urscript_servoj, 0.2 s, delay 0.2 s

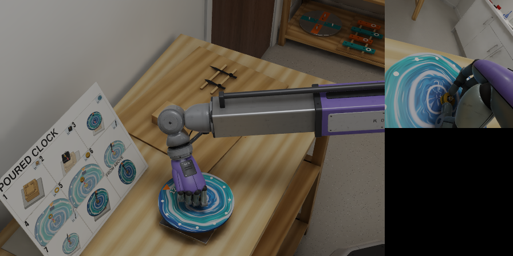R joints -13 83 228 33 -99 -116, 653 235 70, 0 -1 -100, -63 77 -1, 1, tips 18 31 104, 19 61 103, 7 35 83, -8 30 75, -17 31 67. Torso joints 664. Base. Camera 390 1247 1369, 18 -69 -70, -96 -26 1
servoj([-0.2287, 1.4410, 0.228, 0.5725, -1.7295, -2.0171])
rq_move(251)
set_thumb([0.018, 0.031, 0.104])
set_index([0.019, 0.061, 0.103])
set_middle([0.007, 0.035, 0.083])
set_ring([-0.008, 0.030, 0.075])
set_little([-0.017, 0.031, 0.067])
set_torso([0.664])
set_base([0.000, 0.000, 0.0000])

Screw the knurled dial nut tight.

servoj([-0.2031, 1.4186, 0.130, 0.6227, -1.1865, -1.3053])
rq_move(255)
set_thumb([0.019, 0.043, 0.099])
set_index([0.021, 0.051, 0.099])
set_middle([0.007, 0.033, 0.077])
set_ring([-0.008, 0.029, 0.069])
set_little([-0.015, 0.030, 0.060])
